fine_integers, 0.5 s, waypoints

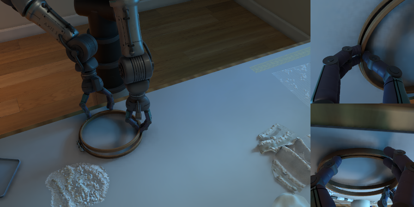R 323 137 19, 22 26 -94, -81 59 -2, 50, tips 0 -31 96, 8 30 97, -8 31 97. L 351 263 26, 8 5 -100, 32 -95 -3, 0, tips 0 5 95, 8 -5 96, -8 -5 96. Camera 880 485 625, -70 -24 -67, -33 95 0
32256,13725,1855,-12875,25035,1933,5012,0,-3105,9556,760,3020,9660,-760,3053,9656,35082,26334,2556,-30559,-5024,-1307,0,0,498,9549,760,-493,9612,-760,-502,9633

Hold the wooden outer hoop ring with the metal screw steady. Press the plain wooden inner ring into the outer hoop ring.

32239,13754,1650,-12883,25053,1910,4843,0,-2917,9645,760,3049,9660,-760,2954,9676,35138,26351,2044,-30807,-5075,-757,0,0,341,9447,760,-406,9566,-760,-411,9589
